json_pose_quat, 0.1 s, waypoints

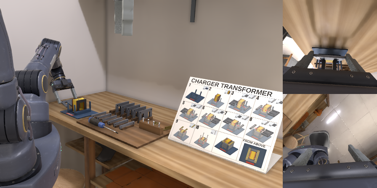R 346 -279 481, 0 0 -100, 0 -100 0, 110. L 170 703 55, 33 -47 -82, 83 56 1, 96. Base. Camera 260 -889 493, 20 95 -25, 98 -20 3
{"right": {"position": [0.346, -0.279, 0.481], "rotation": [0.000, 1.000, 0.000, -0.001], "gripper": 0.110}, "left": {"position": [0.170, 0.703, 0.055], "rotation": [0.267, 0.446, 0.843, -0.138], "gripper": 0.096}, "base": [0.000, 0.000, 0.000]}

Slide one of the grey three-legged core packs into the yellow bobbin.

{"right": {"position": [0.346, -0.278, 0.481], "rotation": [0.000, 1.000, 0.000, 0.000]}, "left": {"position": [0.174, 0.698, 0.053], "rotation": [0.266, 0.454, 0.839, -0.141], "gripper": 0.086}}
